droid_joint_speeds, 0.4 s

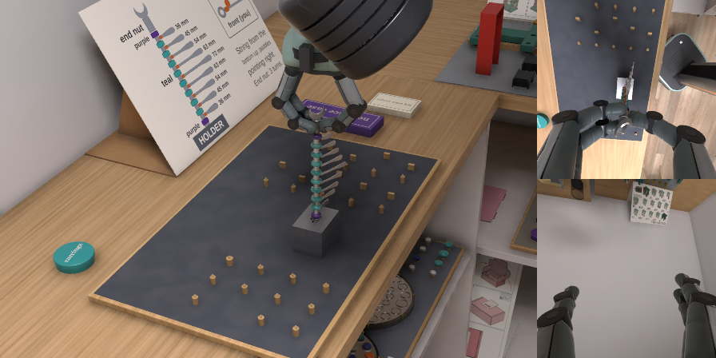R joints 103 138 133 -57 105 129, 102 -430 1647, 79 -46 -39, 52 85 5, 126, tips 0 -75 146, 12 74 147, -12 74 147. L joints -25 53 120 46 -84 66, 308 388 1011, 0 0 -100, -74 -67 0, 0, tips 0 10 129, 12 -7 131, -12 -6 130. Torso joints 938. Base. Camera -568 797 1537, 80 -30 -53, -38 -92 -5

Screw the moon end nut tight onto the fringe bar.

[0.00, 0.00, 0.00, 0.00, 0.00, 0.00, 0.00, 0.000, 0.000, 0.000, 0.000, 0.000, 0.000, 0.000, 0.000, 0.000, -0.02, 0.05, 0.00, 0.03, 0.04, -2.01, 1.00, 0.000, 0.000, 0.000, 0.000, 0.000, 0.000, 0.000, 0.000, 0.000, 0.000, 0.000, 0.000, 0.000]
